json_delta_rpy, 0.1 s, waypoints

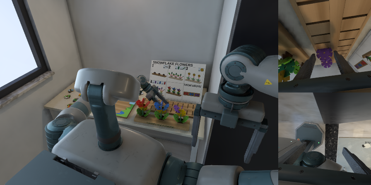R 186 -277 421, 0 0 -100, 0 -100 0, 128. L 788 84 50, 11 -70 -71, 99 15 0, 64. Base. Camera -216 -247 845, 74 40 -54, 44 -89 -5

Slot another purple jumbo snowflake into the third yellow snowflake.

{"right": {"position": {"x": -0.3, "y": -0.6, "z": -0.1}, "rotation": {"roll": 0.0, "pitch": -0.1, "yaw": 0.0}}, "left": {"position": {"x": -0.1, "y": -0.1, "z": -11.3}, "rotation": {"roll": 0.2, "pitch": -0.6, "yaw": -0.5}}, "base": {"forward": 0.0, "left": -0.1, "turn_left": 0.0}}
